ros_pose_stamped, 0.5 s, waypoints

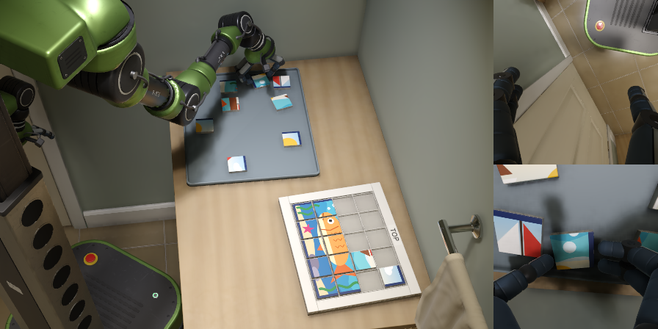R 691 -210 822, 0 1 -100, -76 65 1, 48, tips 0 -33 129, 12 32 131, -12 32 131. L 157 226 763, 21 1 -98, -98 -5 -21, 126, tips 0 75 145, 12 -74 147, -12 -74 147. Base. Camera -559 -908 2253, 53 31 -79, 51 -86 0
right_pose: {position: {x: 0.6914, y: -0.2104, z: 0.8217}, orientation: {x: -0.417, y: 0.909, z: 0.003, w: 0.000}}
right_gripper: {position: 0.0479}
right_thumb: {thumb_x: 0.0000, thumb_y: -0.0330, thumb_z: 0.1295}
right_index: {index_x: 0.0115, index_y: 0.0319, index_z: 0.1307}
right_middle: {middle_x: -0.0115, middle_y: 0.0319, middle_z: 0.1307}
left_pose: {position: {x: 0.1566, y: 0.2257, z: 0.7634}, orientation: {x: -0.721, y: 0.685, z: -0.072, w: 0.077}}
left_gripper: {position: 0.1261}
left_thumb: {thumb_x: 0.0000, thumb_y: 0.0752, thumb_z: 0.1454}
left_index: {index_x: 0.0115, index_y: -0.0741, index_z: 0.1465}
left_middle: {middle_x: -0.0115, middle_y: -0.0741, middle_z: 0.1465}
base: {forward: 0.0000, left: 0.0000, turn_left: 0.000}

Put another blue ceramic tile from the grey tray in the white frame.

right_pose: {position: {x: 0.6915, y: -0.2109, z: 0.8123}, orientation: {x: -0.417, y: 0.909, z: 0.003, w: 0.001}}
right_thumb: {thumb_x: 0.0000, thumb_y: -0.0332, thumb_z: 0.1295}
right_index: {index_x: 0.0115, index_y: 0.0322, index_z: 0.1308}
right_middle: {middle_x: -0.0115, middle_y: 0.0322, middle_z: 0.1308}
